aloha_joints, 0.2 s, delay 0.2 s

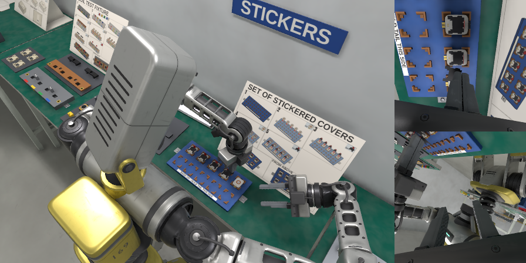R joints 103 74 -120 97 -20 90 -150, 316 -247 155, -46 82 -35, -55 -57 -61, 39. L joints 95 -2 -101 85 -85 80 -17, 382 -92 67, 0 0 -100, 97 -24 0, 0. Torso joints 372. Base. Camera -105 -349 899, 49 42 -76, 65 -76 0
[1.651, -0.044, -1.754, 1.487, -1.478, 1.395, -0.300, 0.00, 1.789, 1.288, -2.087, 1.699, -0.357, 1.568, -2.618, 0.35, 0.372, 0.000, 0.000, 0.000]

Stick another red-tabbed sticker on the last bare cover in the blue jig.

[1.605, -0.171, -1.777, 1.324, -1.487, 1.374, -0.119, 0.00, 1.789, 1.288, -2.087, 1.699, -0.356, 1.568, -2.618, 0.35, 0.372, 0.000, 0.000, 0.000]
